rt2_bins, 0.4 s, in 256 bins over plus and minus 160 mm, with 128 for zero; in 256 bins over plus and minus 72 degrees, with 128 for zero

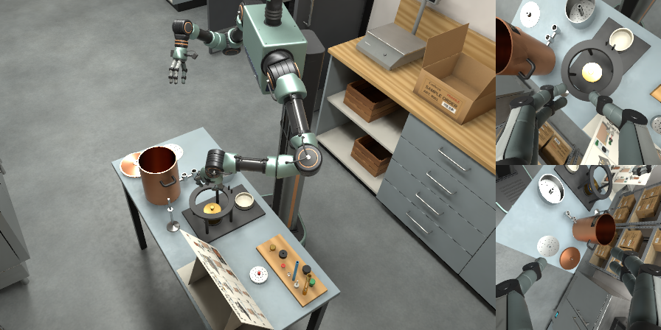R 418 -192 1206, 21 53 -82, 43 70 57, 95, tips 0 -57 145, 12 56 146, -12 55 146. L 378 342 1072, 9 -36 -93, -80 53 -28, 32, tips 0 24 145, 12 -24 146, -12 -24 147. Base. Camera 521 1437 2363, -18 -66 -73, -97 23 3

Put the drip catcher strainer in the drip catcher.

0 128 128 128 128 128 128 61 128 128 128 128 128 128 128 128 128 104 190 74 138 139 149 212 128 124 126 128 131 127 128 131 127 128 128 128
